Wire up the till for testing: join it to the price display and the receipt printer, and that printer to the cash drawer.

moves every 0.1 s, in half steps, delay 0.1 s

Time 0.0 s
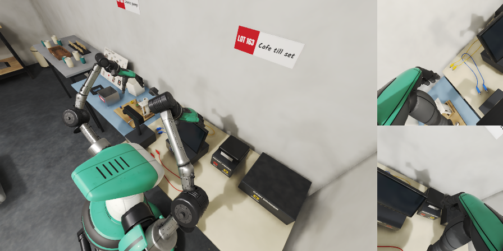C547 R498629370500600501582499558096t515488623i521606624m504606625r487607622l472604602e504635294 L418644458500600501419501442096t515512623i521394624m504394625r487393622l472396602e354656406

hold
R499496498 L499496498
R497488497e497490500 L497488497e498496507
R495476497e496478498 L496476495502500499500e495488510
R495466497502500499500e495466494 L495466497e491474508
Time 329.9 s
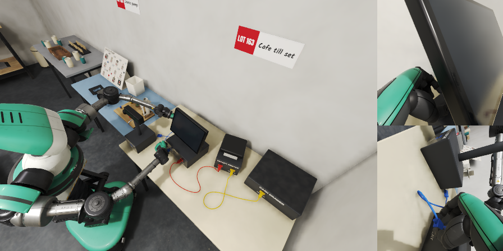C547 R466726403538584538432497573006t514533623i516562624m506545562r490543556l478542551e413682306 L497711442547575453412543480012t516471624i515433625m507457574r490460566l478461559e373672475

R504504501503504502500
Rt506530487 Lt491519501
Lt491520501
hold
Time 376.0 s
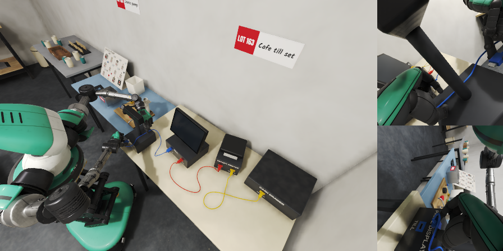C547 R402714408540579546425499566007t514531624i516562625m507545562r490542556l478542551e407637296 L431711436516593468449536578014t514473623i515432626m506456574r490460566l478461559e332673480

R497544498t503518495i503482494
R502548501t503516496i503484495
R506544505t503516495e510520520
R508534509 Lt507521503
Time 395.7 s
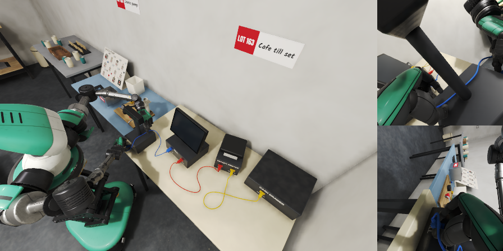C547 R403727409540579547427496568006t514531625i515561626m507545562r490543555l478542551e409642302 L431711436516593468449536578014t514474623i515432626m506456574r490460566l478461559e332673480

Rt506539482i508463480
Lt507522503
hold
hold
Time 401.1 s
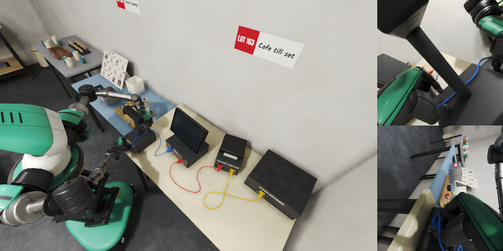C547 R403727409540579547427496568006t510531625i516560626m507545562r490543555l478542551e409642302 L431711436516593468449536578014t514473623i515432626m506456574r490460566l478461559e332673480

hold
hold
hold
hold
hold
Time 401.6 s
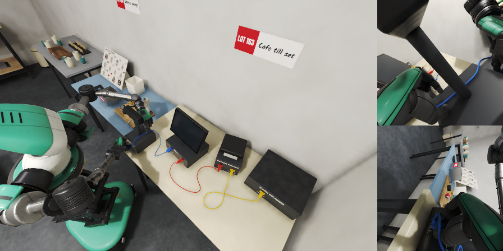C547 R403727409540579547427496568006t510531625i516560626m507545562r490543555l478542551e409642302 L431711436516593468449536578014t514473623i515432626m506456574r490460566l478461559e332673480

hold
hold
hold
hold
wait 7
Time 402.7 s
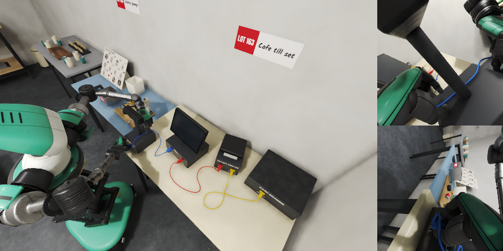C547 R403727409540579547427496568006t509531625i516560626m507545562r490543555l478542551e409642302 L431711436516593468449536578014t514473623i515432626m506456574r490460566l478461559e332673480

hold
Lt508520503
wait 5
Lt507521502
hold
hold
hold
hold
Lt507522502
hold
Lt507522501
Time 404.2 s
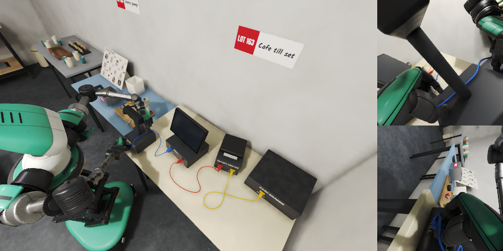C547 R403727409540579547427496568006t509531625i516559626m507545562r490543555l478542551e409642302 L431711436516593468449536578013t514472624i515432626m506456574r490460566l478461559e332673480

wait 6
Lt507521503
hold
hold
hold
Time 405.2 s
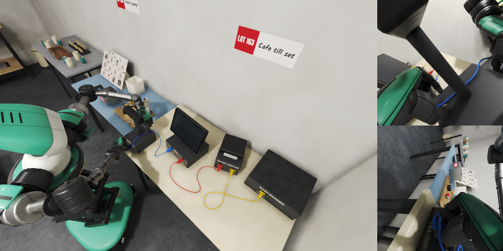C547 R403727409540579547427496568006t509531625i516559626m507545562r490543555l478542551e409642302 L431711436516593468449536578014t514473623i515432626m506456574r490460566l478461559e332673480

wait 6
Lt507521503
hold
hold
hold
hold
Lt507521501
hold
hold
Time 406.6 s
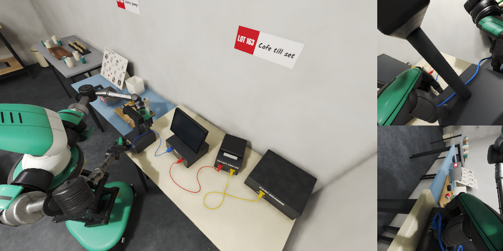C547 R403727409540579547427496568006t508531625i516559626m507545562r490543555l478542551e409642302 L431711436516593468449536578013t514473624i515432626m506456574r490460566l478461559e332673480

Lt507521502
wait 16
Lt507521503
hold
hold
hold
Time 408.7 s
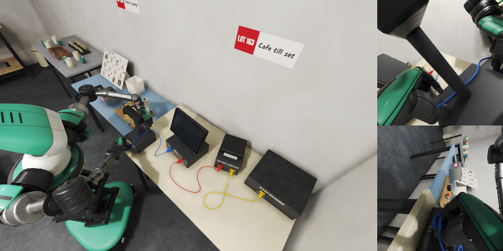C547 R403727409540579547427496568006t508531625i516559626m507545562r490543555l478542551e409642302 L431711436516593468449536578013t514473624i515432626m506456574r490460566l478461559e332673480

hold
hold
hold
hold
hold
hold
hold
Lt507521502
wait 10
Lt507522501
hold
hold
hold
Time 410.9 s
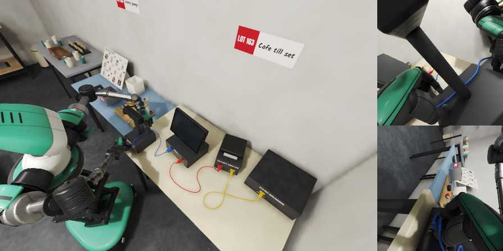C547 R403727409540579547427496568006t508531625i516559626m507545562r490543555l478542551e409642302 L431711436516593468449536578014t514473623i515432626m506456574r490460566l478461559e332673480

hold
Lt507521503
hold
R504502501505502504500 Lt507520503
R504502501511504506500
R504504501516506509500
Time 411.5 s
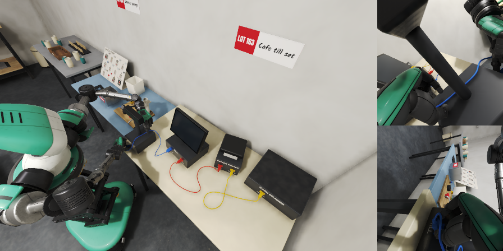C547 R403727409539578548427495568006t508531625i516559626m507545562r490543555l478542551e409642301 L431711436516593468449536578014t514473623i515432626m506456574r490460566l478461559e332673480

R504504501516508509500e511530478
R506502499516508509500
R506502499512506507500
R504502501508504503500 Lt507521503
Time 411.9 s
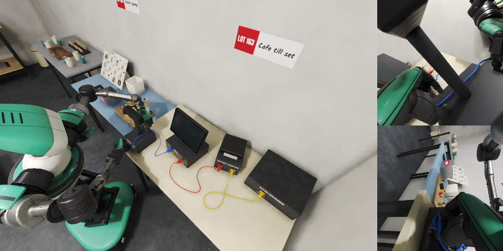C547 R403727409537575555431483571005t507532624i516559626m507545562r490543555l478542551e411649297 L431711436516593468449536578013t514472623i515432626m506456574r490460566l478461559e332673480

hold
hold
R506500502
hold
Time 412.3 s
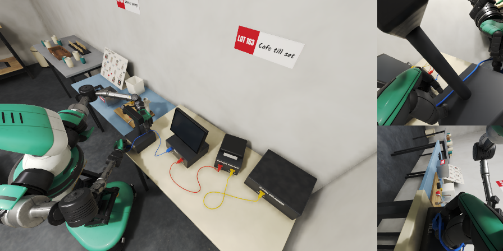C547 R403727409537574556433479571005t506532624i516559626m507545562r490543555l478542551e412650296 L431711436516593468449536578013t514472623i515432626m506456574r490460566l478461559e332673480

hold
hold
Lt507520503
hold
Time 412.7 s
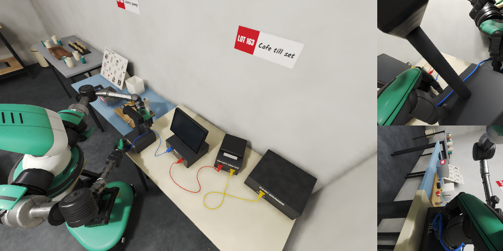C547 R403727409537574556433479571005t506532624i516559626m507545562r490543555l478542551e412650295 L431711436516593468449536578013t514472623i515432626m506456574r490460566l478461559e332673480

hold
hold
hold
Lt507521502
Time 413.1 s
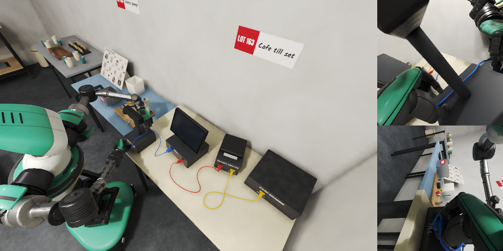C547 R403727409537574556433479571005t505532624i516559626m507545562r490543555l478542551e412650295 L431711436516593468449536578013t514472624i515432626m506456574r490460566l478461559e332673480

hold
hold
hold
Lt507521502
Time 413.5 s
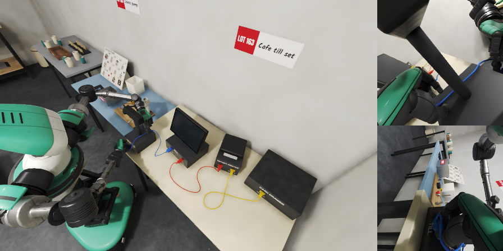C547 R403727409537574556433479571005t505532624i516559626m507545562r490543555l478542551e412650295 L431711436516593468449536578013t514472624i515432626m506456574r490460566l478461559e332673480

hold
Lt507522502
hold
hold
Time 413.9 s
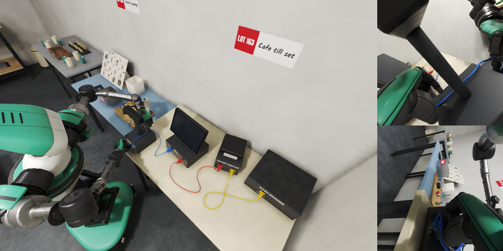C547 R403727409537574556433479571005t505532624i516558626m507545562r490543555l478542551e412650295 L431711436516593468449536578013t514472624i515432626m506456574r490460566l478461559e332673480

hold
hold
hold
hold
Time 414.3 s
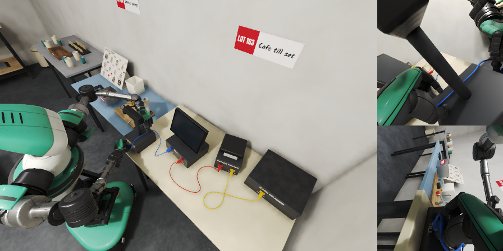C547 R403727409537574556433479571005t504532624i516558626m507545562r490543555l478542551e412650295 L431711436516593468449536578013t514473624i515432626m506456574r490460566l478461559e332673480

hold
hold
Lt507522502
hold
R504500501t514535486i506469485
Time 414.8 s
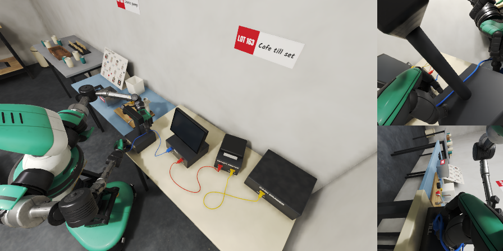C547 R403727409537574556433479571004t504532624i516558626m507545562r490543555l478542551e412650295 L431711436516593468449536578013t514473624i515432626m506456574r490460566l478461559e332673480

R501500498502500501500t513531488i504472487
R498498493t513529490i504475489
R493494490500500500500t513527491i504476490
R490484490494496498500t512520495i501483494 Lt507523502
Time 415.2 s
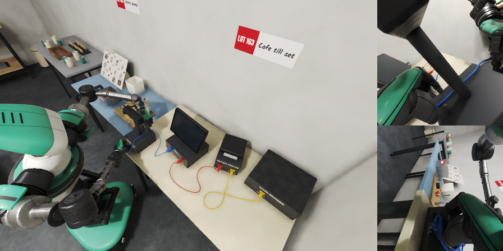C547 R402727408537574557433478571004t504532624i517558626m507545562r490543555l478542551e412650294 L431711436516593468449536578014t514473624i515432626m506456574r490460566l478461559e332673480

R494468495490492497500t512514497i501489496 Lt507522502
R498456499488490496500i502488496
R501448498486490495500t508515497
R506450502484490495500t505516496i502486496
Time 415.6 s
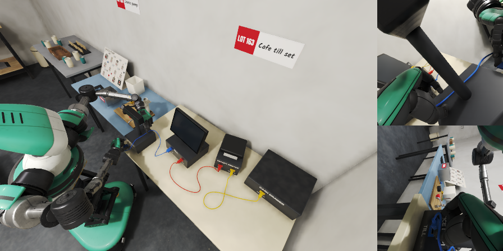C547 R401721406536576554429484569007t511530625i515561626m507545563r490543555l478542551e410644293 L431711436516593468449536578014t514473624i515432626m506456574r490460566l478461559e332673480

R510458510485492496500t504518495i502484495
R518474519491496498500t504520494i503482494
R526490529t503515496i502487496
R531500536r500500501
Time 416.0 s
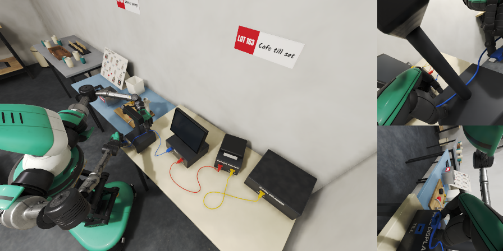C547 R402712408535580549425493566007t512530625i515561627m507545563r490543555l478542551e409642292 L431711436516593468449536578014t514473624i515432626m506456574r490460566l478461559e332673480

R534504538m500500501
R530504533
R524504525 Lt507521503
R518502516
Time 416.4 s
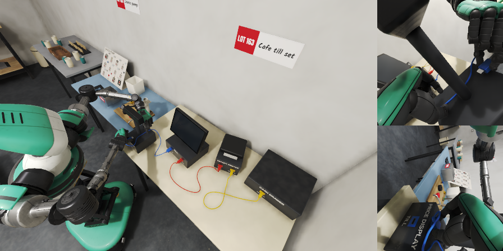C547 R407712414535580549425493566008t512530625i515561627m507545563r490543556l478542551e411649297 L431711436516593468449536578014t514473624i515432626m506456574r490460566l478461559e332673480

hold
Lt507522502
hold
hold
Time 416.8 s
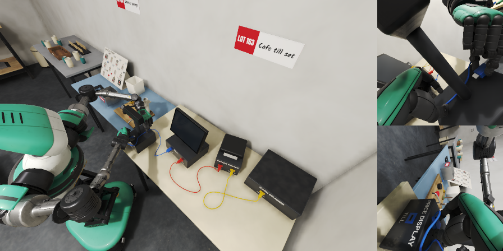C547 R410712417535580549425493566008t512530625i515561627m507545563r490543556l478542551e412651299 L431711436516593468449536578013t514472624i515432626m506456574r490460566l478461559e332673480

hold
hold
R505502504
hold
Lt507523501
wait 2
R505506504
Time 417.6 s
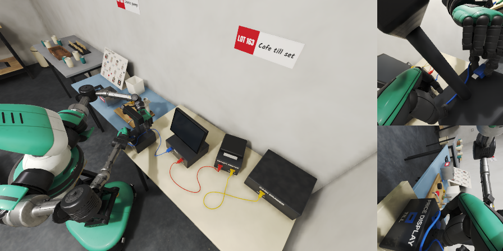C547 R410712417535580549425493566008t512530625i515561627m507545563r490543556l478542551e412651299 L431711436516593468449536578014t514473623i515432626m506456574r490460566l478461559e332673480

R506512505
R505512504e500500507
R503508502t503511497i502490497
Rt501504499i501497499
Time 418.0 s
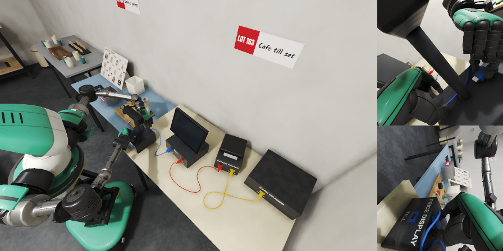C547 R411714417535580549425493566008t512530625i515561627m507545563r490543556l478542551e412652300 L431711436516593468449536578014t514473623i515432626m506456574r490460566l478461559e332673480

Rt500499500i500501500
Ri499501500 Lt507522502
Rt500498500i499501500
Rt500498500i499502500
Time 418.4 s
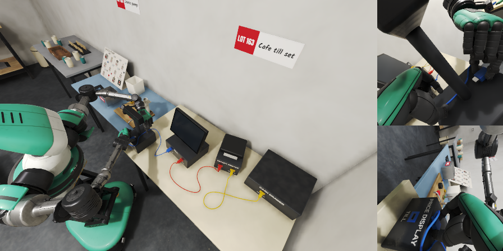C547 R411714417535580549425493566010t512529625i515563627m507545563r490543556l478542551e412651300 L431711436516593468449536578014t514473623i515432626m506456574r490460566l478461559e332673480

Rt500495499i499505499m500499502r500499501l500499501 Lt507521503
Rt502494499i500507499m500500502r500498504l500500503
Rt502497499i500505499m500498505l500499504
Rt502500500i500502500m500497505r500497504l501497504
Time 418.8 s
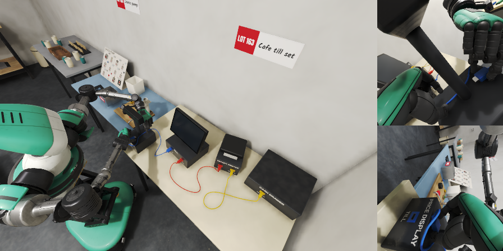C547 R410714417535580549425493566016t512525625i515567626m507545565r490542558l478541552e412651300 L431711436516593468449536578014t514473623i515432626m506456574r490460566l478461559e332673480

Rt502502500i500499500m499498505r500499505l501498505
Rm499499504l500500503
Rt502502500r500501503l500500503
Rt503502500m500500502r500500502
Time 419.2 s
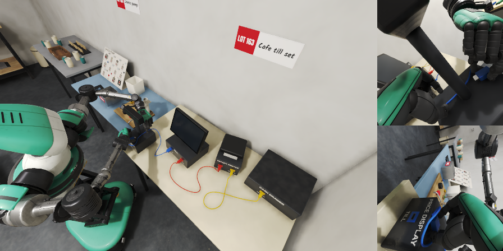C547 R411714417535580549425493566016t513524625i515569626m506542571r490540564l478539558e412651300 L431711436516593468449536578014t514473624i515432626m506456574r490460566l478461559e332673480

Rm500501502r500500502
Rt503502500
hold
Rt503503499m500501501
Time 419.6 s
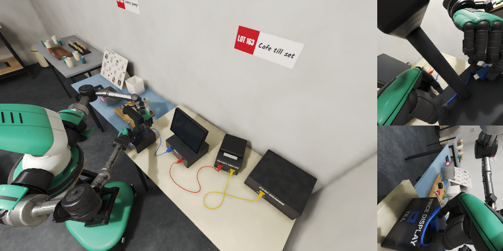C547 R411714417535580549425493566016t514525625i515569626m506542573r490540566l478539559e412651300 L431711436516593468449536578014t514473624i515432626m506456574r490460566l478461559e332673480

Rt504503499m500501501
hold
hold
hold
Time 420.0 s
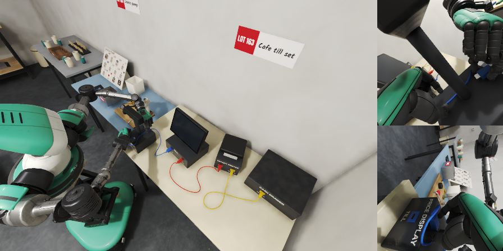C547 R411714417535580549425493566015t515526624i515569626m506543574r490540566l478539559e412651300 L431711436516593468449536578014t514473624i515432626m506456574r490460566l478461559e332673480

Rt503501500
Lt506522502
hold
hold
